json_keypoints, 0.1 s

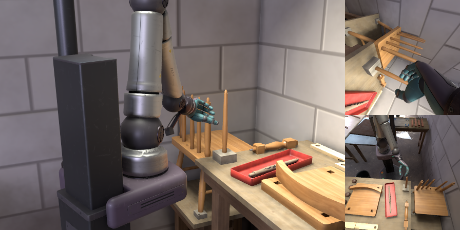R 476 141 182, 80 -39 -45, 39 92 -9, 33, tips 15 23 124, 21 71 125, 4 71 126, -13 71 122, -27 73 109. Base. Camera -525 -822 595, 62 74 -27, 76 -65 -1
{"arm": {"points": [379.2, 188.0, 235.2, 465.3, 116.7, 184.1, 486.2, 165.5, 179.1], "thumb": [15.3, 22.7, 124.3], "index": [21.3, 70.9, 125.4], "middle": [3.9, 71.2, 125.8], "ring": [-12.9, 71.2, 121.6], "little": [-27.5, 73.5, 109.0]}, "base": [0.0, 0.0, 0.000]}

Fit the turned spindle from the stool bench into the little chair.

{"arm": {"points": [380.7, 225.6, 197.0, 472.3, 148.4, 169.4, 496.3, 196.4, 167.2], "thumb": [15.1, 22.0, 124.1], "index": [21.4, 71.2, 125.4], "middle": [3.9, 71.1, 125.7]}}
